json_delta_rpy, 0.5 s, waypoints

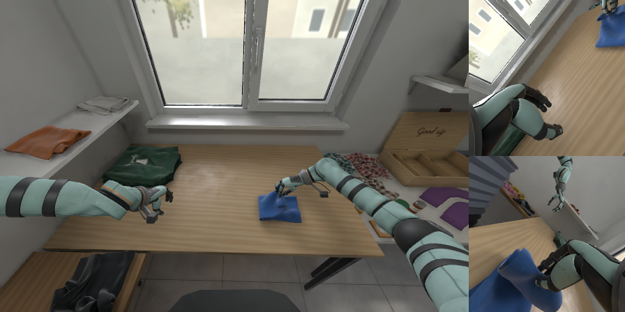R 484 -197 969, 1 30 -95, 3 95 30, 5, tips 11 24 105, 19 41 105, 1 41 107. L 377 235 1052, 0 0 -100, -98 21 0, 36, tips 13 -15 105, 18 -64 105, 3 -64 105. Base. Head 0 40. Camera 85 0 1532, 75 0 -66, 0 -100 0

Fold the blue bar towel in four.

{"right": {"position": {"x": -0.2, "y": -38.2, "z": -48.0}, "rotation": {"roll": 3.9, "pitch": 0.2, "yaw": 0.1}, "grip": 0.00, "thumb": {"thumb_x": 3.7, "thumb_y": 23.0, "thumb_z": -7.4}, "index": {"index_x": -2.7, "index_y": -13.6, "index_z": -6.4}, "middle": {"middle_x": 2.7, "middle_y": -8.9, "middle_z": -5.0}}, "left": {"position": {"x": 0.0, "y": 0.2, "z": -0.1}, "rotation": {"roll": -0.1, "pitch": 0.0, "yaw": 0.0}, "thumb": {"thumb_x": 0.0, "thumb_y": 0.4, "thumb_z": 0.0}}}
